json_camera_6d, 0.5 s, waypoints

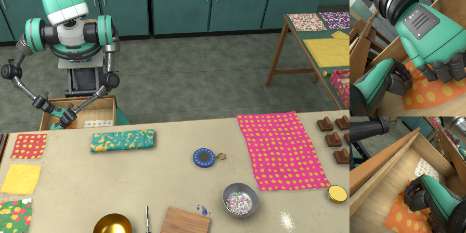R -690 27 2041, -1 66 75, 99 -7 8, 1, tips 16 43 120, 21 58 123, 4 60 124, -13 60 122, -28 62 109. L -695 114 1964, -2 66 75, 100 -2 4, 4, tips 16 -39 121, 21 -56 123, 4 -60 124, -13 -58 121, -28 -60 109. Base. Camera 2270, 1 -66 -75
{"right": {"position": [-0.690, 0.027, 2.041], "rotation": [-0.106, -0.745, 0.658, 0.994, -0.070, 0.082], "gripper": 0.001, "thumb": [0.016, 0.043, 0.120], "index": [0.021, 0.058, 0.123], "middle": [0.004, 0.060, 0.124], "ring": [-0.013, 0.060, 0.122], "little": [-0.028, 0.062, 0.109]}, "left": {"position": [-0.695, 0.114, 1.964], "rotation": [-0.045, -0.751, 0.658, 0.999, -0.023, 0.042], "gripper": 0.004, "thumb": [0.016, -0.039, 0.121], "index": [0.021, -0.056, 0.123], "middle": [0.004, -0.060, 0.124], "ring": [-0.013, -0.058, 0.121], "little": [-0.028, -0.060, 0.109]}, "base": [0.000, 0.000, 0.000]}

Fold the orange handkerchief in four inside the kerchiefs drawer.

{"right": {"position": [-0.690, 0.028, 2.043], "rotation": [-0.106, -0.747, 0.657, 0.994, -0.068, 0.084], "gripper": 0.027, "thumb": [0.015, 0.026, 0.124], "index": [0.021, 0.070, 0.127], "middle": [0.004, 0.069, 0.126], "ring": [-0.013, 0.067, 0.122], "little": [-0.028, 0.069, 0.109]}, "left": {"position": [-0.694, 0.115, 1.966], "rotation": [-0.045, -0.752, 0.657, 0.999, -0.025, 0.040], "gripper": 0.013, "thumb": [0.015, -0.032, 0.123], "index": [0.021, -0.059, 0.124], "middle": [0.004, -0.060, 0.124], "ring": [-0.013, -0.056, 0.121], "little": [-0.028, -0.058, 0.110]}, "base": [0.000, 0.000, 0.000]}
